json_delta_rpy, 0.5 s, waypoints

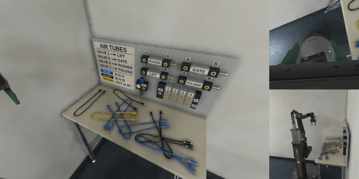R 417 -121 1124, 12 -3 -99, -26 -97 0, 70. Base. Head -63 37. Camera -130 -78 1417, 36 -71 -60, -89 -45 0

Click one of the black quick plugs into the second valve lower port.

{"arm": {"position": {"x": -64.8, "y": -127.8, "z": -10.1}, "rotation": {"roll": -2.4, "pitch": -8.7, "yaw": -19.3}, "grip": 0.29}, "base": {"forward": 0.0, "left": 0.1, "turn_left": 0.0}, "head": {"pan": 0.1, "tilt": 0.0}}
